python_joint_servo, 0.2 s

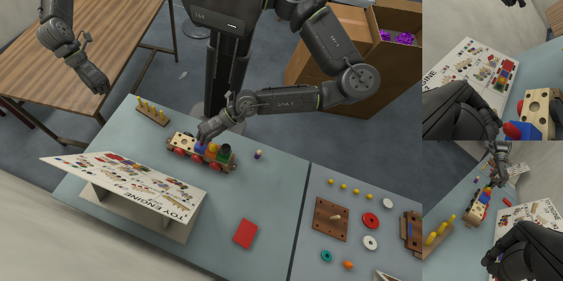R joints 74 74 -85 106 112 -56 -53, 452 -269 208, 0 0 -100, 26 97 0, 0, tips 9 39 101, 18 39 105, 6 37 57, -8 34 51, -18 33 46. L joints 66 56 -95 123 32 -36 45, 452 93 144, 14 -15 -98, -69 69 -20, 0, tips 17 -37 68, 15 -38 104, 5 -37 62, -8 -34 56, -18 -32 50. Torso joints 798. Base. Camera 780 215 801, -44 -12 -89, -38 92 6
right.servo_j([1.299, 1.292, -1.480, 1.858, 1.959, -0.980, -0.926])
right.gripper.move(0.000)
right.move_thumb(0.009, 0.039, 0.101)
right.move_index(0.018, 0.039, 0.105)
right.move_middle(0.006, 0.037, 0.057)
right.move_ring(-0.008, 0.034, 0.051)
right.move_little(-0.018, 0.033, 0.046)
left.servo_j([1.146, 0.986, -1.651, 2.146, 0.554, -0.621, 0.787])
left.gripper.move(0.000)
left.move_thumb(0.017, -0.037, 0.068)
left.move_index(0.015, -0.038, 0.104)
left.move_middle(0.005, -0.037, 0.062)
left.move_ring(-0.008, -0.034, 0.056)
left.move_little(-0.018, -0.032, 0.050)
torso.move(0.798)
base.move(0.000, 0.000, 0.000)

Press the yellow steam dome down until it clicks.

right.servo_j([1.298, 1.292, -1.480, 1.859, 1.958, -0.979, -0.926])
right.move_thumb(0.010, 0.039, 0.101)
right.move_index(0.018, 0.040, 0.104)
right.move_little(-0.018, 0.034, 0.046)
left.servo_j([1.146, 0.988, -1.652, 2.147, 0.555, -0.619, 0.786])
left.move_thumb(0.018, -0.037, 0.067)
left.move_index(0.014, -0.039, 0.104)
left.move_middle(0.005, -0.036, 0.062)
left.move_ring(-0.009, -0.034, 0.056)
